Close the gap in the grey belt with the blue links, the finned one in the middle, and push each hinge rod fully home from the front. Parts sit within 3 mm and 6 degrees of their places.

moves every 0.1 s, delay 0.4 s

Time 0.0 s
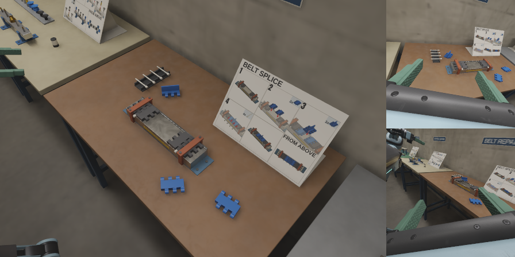C550 R430668284497507600593463505110e393725200 L360644444587529541542503409110e284693452

hold
B503502501
B512506505
B524513509
B535519513
B543524517
B550528520
B553530521
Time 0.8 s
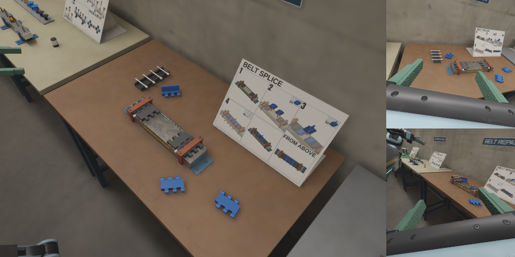C550 R432668287496507600593463506110e396725202 L360643446586529542543503410110e285693453

B554530521
B553530521
B548527519
B541523516
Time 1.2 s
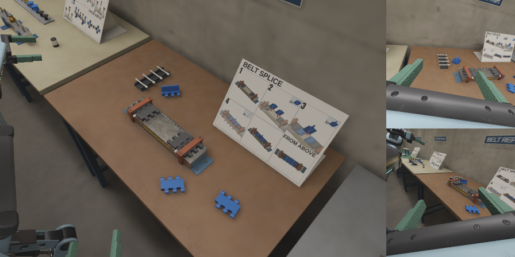C550 R448668311491507599592463511110e414725221 L368643466584529546547503412110e291693467

B533518513
B523512509
B511506505
hold
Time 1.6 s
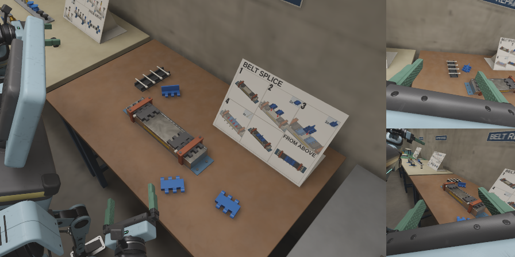C550 R464668339485508599591463517110e435725248 L375644489581529551552503415110e297693485

hold
hold
hold
hold
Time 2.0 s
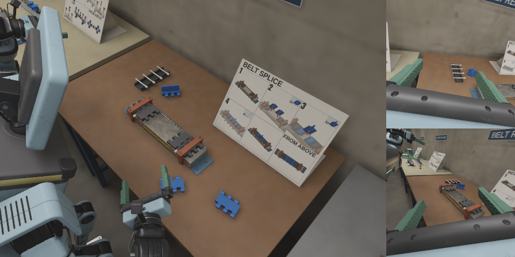C550 R469668350483508598591463519110e445725261 L377644498580529553554503416110e300693494

hold
hold
R502503506494499500500
R505507513488499501500
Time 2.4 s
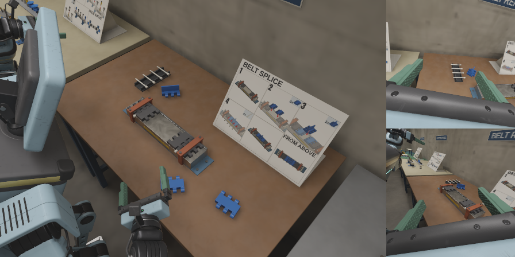C550 R469668349483507598591463519110e445725260 L376644497580529553554503416110e300693493

R507510518483500502500
R507512520481500503500
R508513521481500504500
R508515519483501505500e521458500
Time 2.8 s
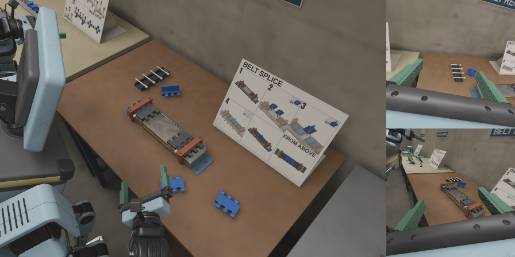C550 R469669351482513597591464522110e446723259 L376644497580529553554503416110e300693494

R508515516484503504500e522480512
R508515515484503504500e526495524
R509517517483504505500e528501532
R512527521478507506500e530501539
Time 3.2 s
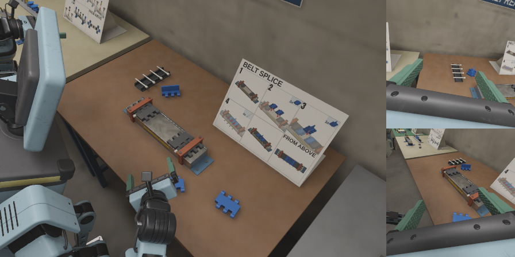C550 R473674360481538590592476530110e455701253 L376644497580529553555503416110e300693494

R514538523474511506500e529499542
R514548518473514504500
R514553510476513501500
R513549502484507497500
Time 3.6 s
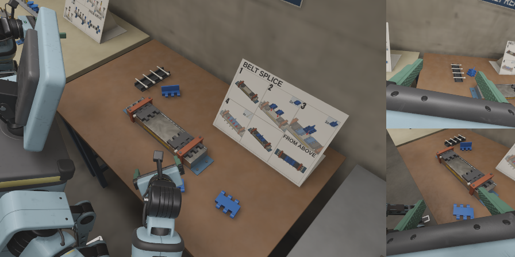C550 R477682367482559579595491529110e466697263 L376643497580529553555503416110e300693494

R510540497491502495500
R506530497495500496500
R502521499
R500511500499500500500
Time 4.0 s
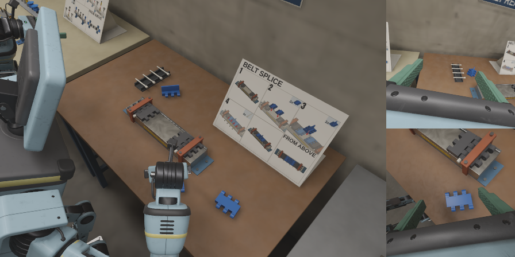C550 R483703373491583555599503512110e476697278 L376644497580529553555503416110e300693494

hold
hold
hold
R500501501
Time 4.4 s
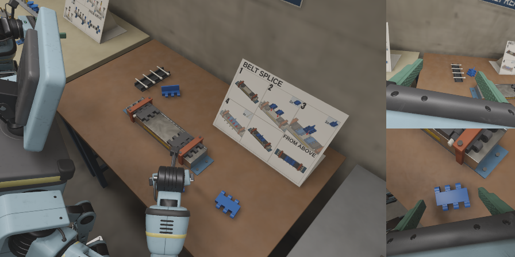C550 R485715372495587549599500511110e474701277 L376644497580529553554503416110e300693494

R499507504500501500500
R499513506500502500500
R499516504500502500500
R499516502
R500514501
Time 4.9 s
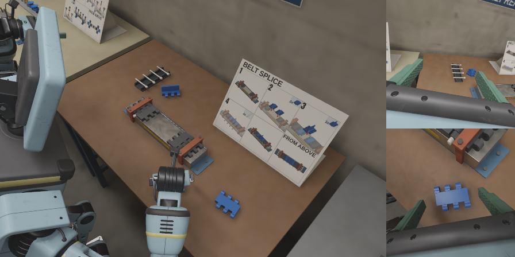C550 R485716373495587549599500511110e474701277 L376644497580529553554503416110e300693494

R500511500
hold
R500501500
hold
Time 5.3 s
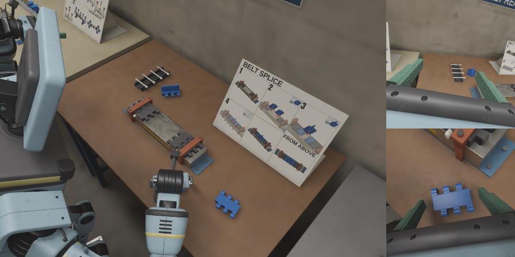C550 R485722374496587549600500509110e473704278 L376644497580529553554503416110e300693494

R500500500500501500460
R500500500500501500460
R500500500500500500466
hold
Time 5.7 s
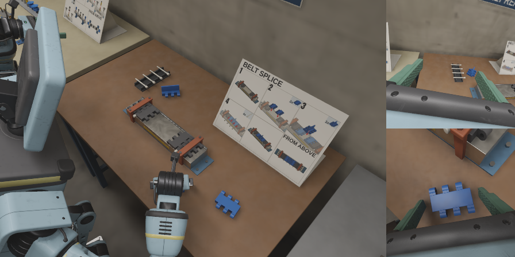C550 R485724374496587549600500509110e473705277 L376644497580529553554503416110e300693494

hold
hold
hold
hold
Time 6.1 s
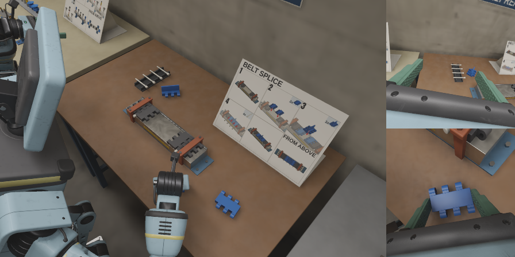C550 R485724374496587549600500508082e472705277 L376644497580529553554503416110e300693494

R500492500
R499484501500499500500
R494475507501496498500
R486471516501492497500
R478469529502489495500
R472471541502486494500
R474476551502484495500
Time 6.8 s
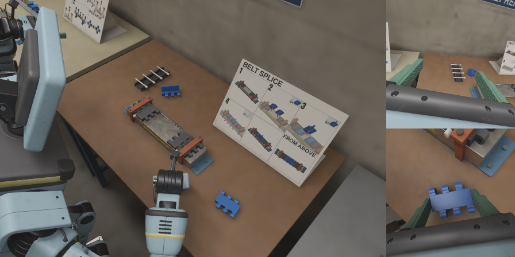C550 R485721374496587549600500509081e473704278 L376644497580529553554503416110e300693494

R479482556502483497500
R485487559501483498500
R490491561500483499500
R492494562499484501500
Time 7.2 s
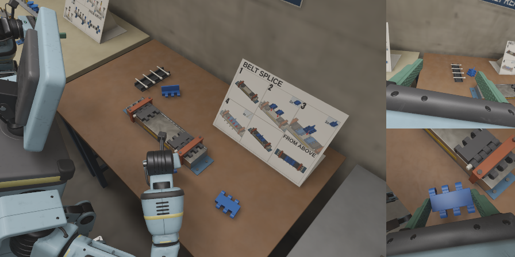C550 R476708386494586550597493524081e480702293 L376644497580529553555503416110e300693494

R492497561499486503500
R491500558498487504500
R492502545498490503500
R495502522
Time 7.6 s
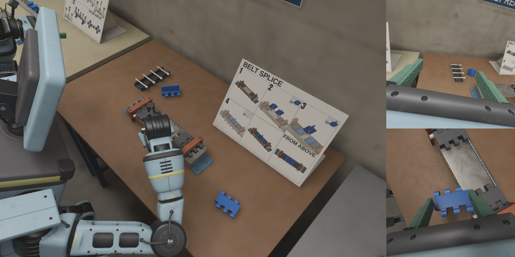C550 R469702412484587547587490548067e483698322 L376644497580529553555503416110e300693494

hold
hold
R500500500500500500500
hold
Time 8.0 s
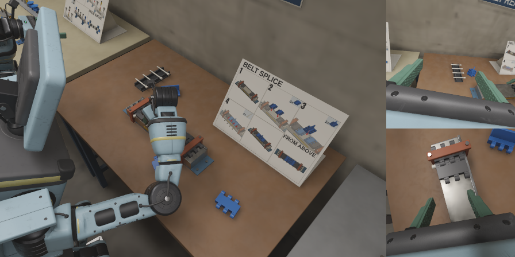C550 R465702436471587539576496565068e478691346 L376644497580529553555503416110e300693494

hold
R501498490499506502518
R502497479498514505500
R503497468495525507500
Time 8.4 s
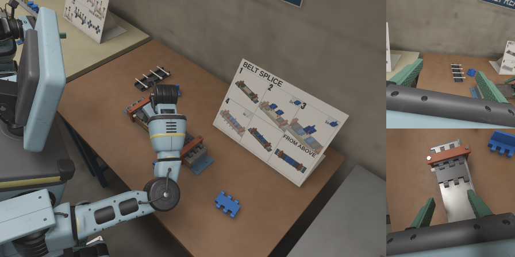C550 R464702437471587539576496565068e478691347 L376644497580529553554503416110e300693494

R503499461493533508500
R504501458492537506500
R504506458491538503500
R508510456493537499500
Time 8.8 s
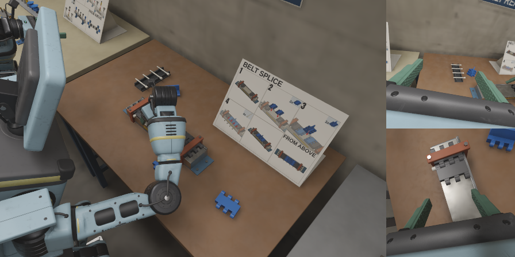C550 R465701433472587541582499558086e479692343 L376644497580529553554503416110e300693494

R512515454495535496500
R516521456497531494500
R518525464500526493500
R514523478502518495500
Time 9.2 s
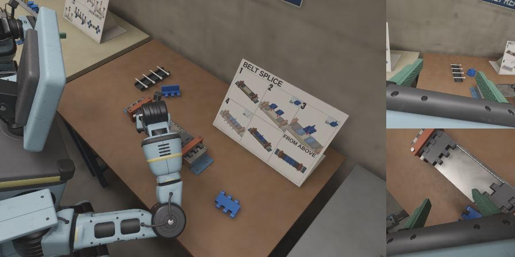C550 R466702415488589543599510507086e483694327 L376644497580529553554503416110e300693494

R508519491502511497500
R504511499501506499500
hold
R500500500
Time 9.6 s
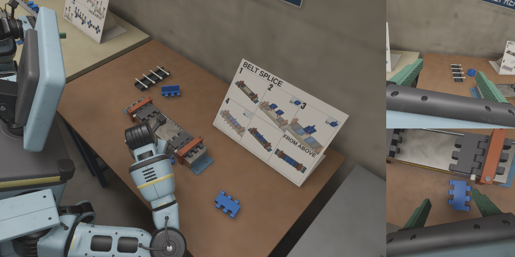C550 R473710397516590540592502461086e484697310 L376644497580529553554503416110e300693494

hold
R500501500
R501508503500505500500
R502515505499509500500
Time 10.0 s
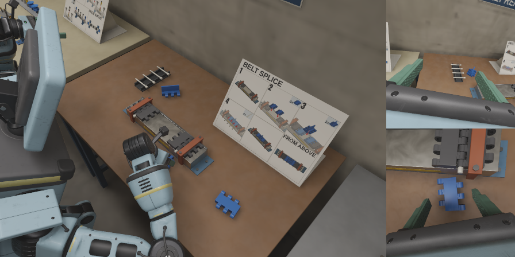C550 R475715395522589540587500451086e483700306 L376644497580529553554503416110e300693494

R502519506499508500500
R503519505500506500500
R502516503
R501510502
R500506501
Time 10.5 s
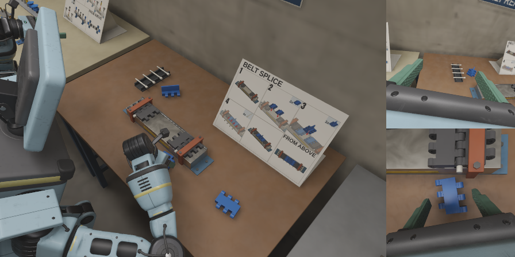C550 R476719396525589537583500444086e482702308 L376644497580529553554503416110e300693494

hold
hold
R501499500500500500468
hold
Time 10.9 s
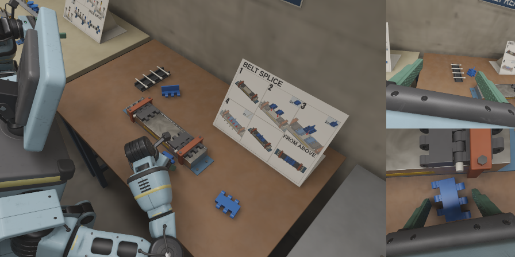C550 R476726397527589536581500441086e481706309 L376644497580529553554503416110e300693494

R500500500
hold
hold
hold
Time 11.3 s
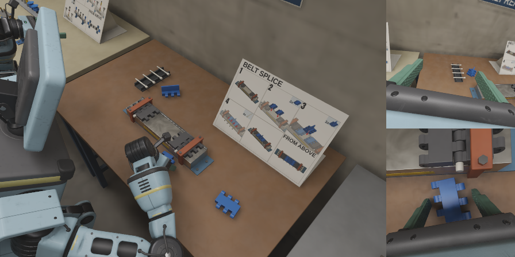C550 R476726397527589536581500441077e481706309 L376644497580529553554503416110e300693494

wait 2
R497491496 L508500499499505497500
R493480493500500501500 L517500497498512494500
R490471493502499507500 L526500495497519491500
R488467494504497514500 L533500493497524488500
R488462497505497523500 L537501492496526487500
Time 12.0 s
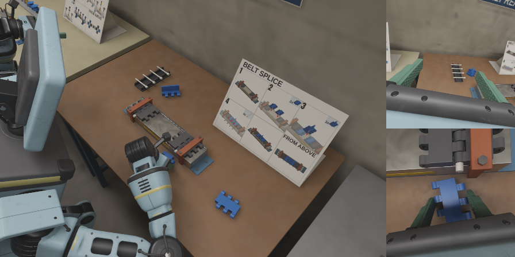C550 R476726397527589537581500441065e481706308 L376644497580529553554503416110e300693494

R489457503505498529500 L538501491496527488500
R492452511505500533500 L540501491496529490500
R495451517504502533500 L541501491495529491500
R499456521502505530500 L539501491495526493500
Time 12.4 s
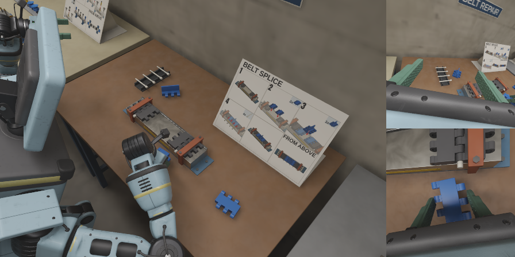C550 R472714394517590540581510443065e482702308 L387644495594520529531493405110e301701492

R502461524501507527500 L536501491496523494500e507479511
R503467523501507522500 L531502492497520496500
R503477517500506515500 L522502494498514498500
R502486512500505510500 L515501495498509499500
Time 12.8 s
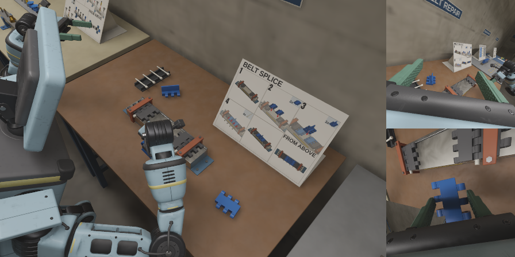C550 R468694398475585546567550445065e484698314 L404644491599506487488485402110e305704493

R501490510500505508500 L513500496498507499500
R502490510500505507500 L513501496499507500500
R503489510500504507500 L513501497499506500500
R503489510500504508500 L513501497498506500500
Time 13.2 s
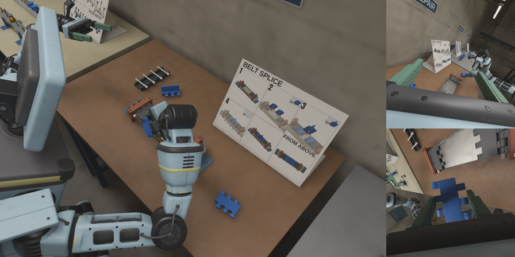C550 R469680408454573551541568440065e484693324 L417644488591499459460481411110e308694498

R503490510500504508500 L512501498498507500500
R503489512501505508500 L514502497498507500500
R505484519501509512500 L523504494497509502500e547525508
R508480527500513517500 L533504491495513504500e562528507
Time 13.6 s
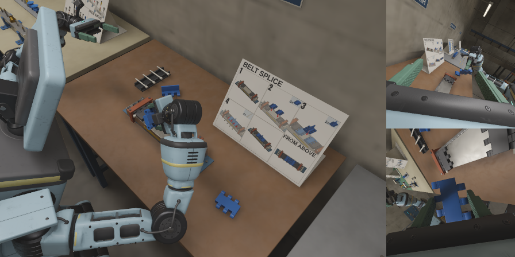C550 R470676412449567554529572437065e484692327 L423645486587497450451479416110e311687500

R510478532501515520500 L540505489493514505500e566517504
R511478537502520523500 L546506485491513508500
R512478541503525525500 L552507480489511512500
R512482542504527524500 L555508477487507515500
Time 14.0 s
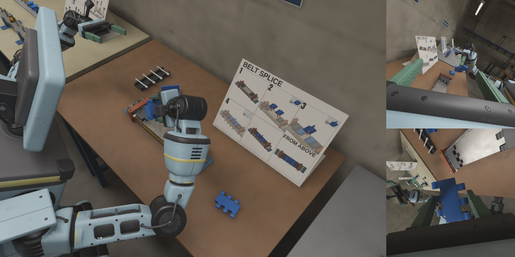C550 R471670418445559559512576436065e483690331 L429646485580496440441476423110e323691503

R512488539506528523500e494518509 L556510475485503517500
R511494535507528521500e494522504 L552510475483498517500
R509498530508527519500 L547509475483494517500
R506500521507522514500 L535507480486492513500
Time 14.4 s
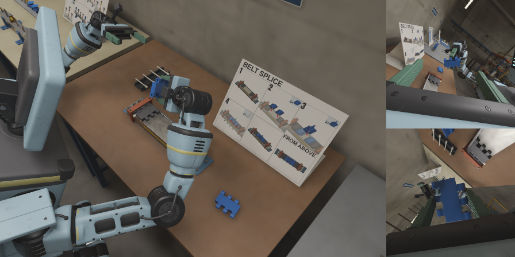C550 R476661434448539576469574441065e482690338 L449648479567496426432459440110e352696503

R503501513506515509500 L523504487490493509500
R501501507503508504500 L511503495
L503501499498498501500
hold
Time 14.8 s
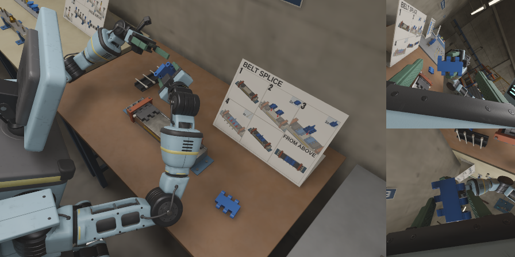C550 R481658450475519595428562469065e479698340 L472652467568496427446430454110e369694500

hold
L501502492
L502503483
L504504480
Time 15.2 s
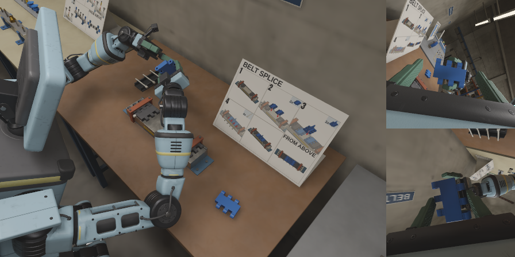C550 R482658453488512599419557483065e478701340 L478653464573495432454422457110e371694499

L505505481
L505505485499500501500
L504503489
L502501494500500500500
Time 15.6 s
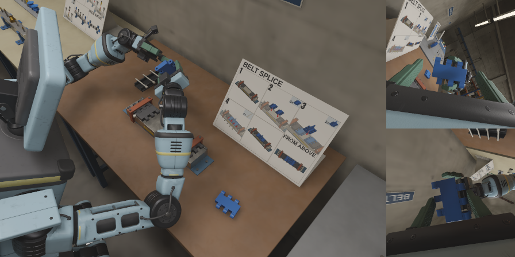C550 R482658453488512599420557483065e478701340 L479654460573495432455422457110e371695499

hold
L500500500
L500500500500500500460
L500500500500500500460
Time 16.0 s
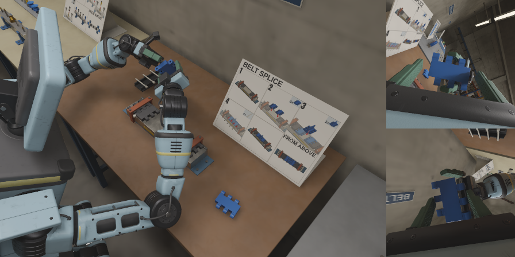C550 R482658453488512599420557483065e478701340 L481656454573495432455421458110e373695498

L500500500500500500460
hold
hold
hold
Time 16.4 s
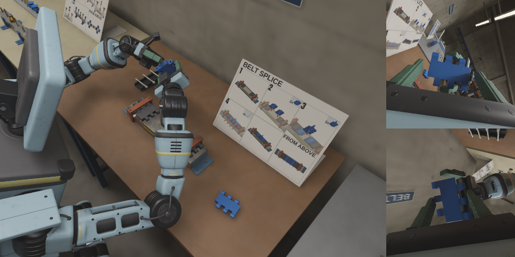C550 R482658453488512599420557483065e478701340 L481656453573495432455421458100e373695498

hold
hold
R500501500500500500530
hold
R500500500
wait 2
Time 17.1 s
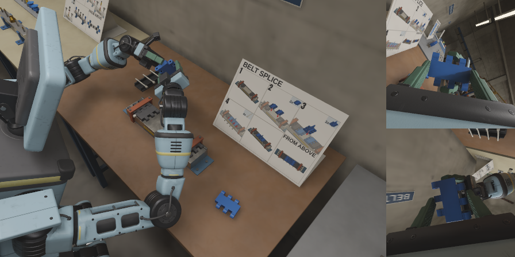C550 R482658453488512599420557483065e478701340 L481656453573495432455421458082e373695498

hold
R501500499
R501501497
R504503492500500500514
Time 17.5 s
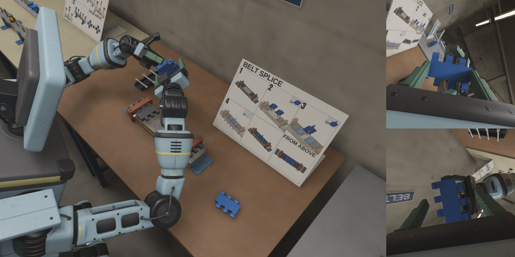C550 R482658453488512599420557483095e478701340 L481656453573495432455421458082e373695498

R507505483
R512510473495500495500 L501504496503500501500
R517517465486500487500 L502512490509500504500
R520522460479500480500 L503521483517501507500
R522525458476499477500 L504530477525502509500
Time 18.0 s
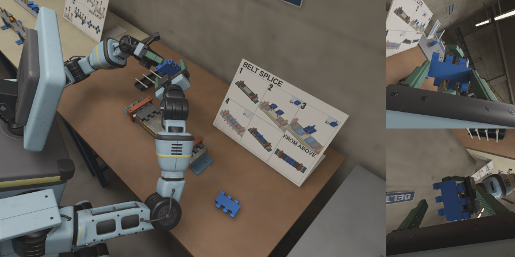C550 R483659451488512599419557483108e479702339 L481656453573495432455421458082e373695498

R524528458475497476500 L504536475530504510500
R524529458475495476500 L503538476532505510500
R525530457475493476500 L503539476532508509500
R525530457476491475500 L502540476532511508500
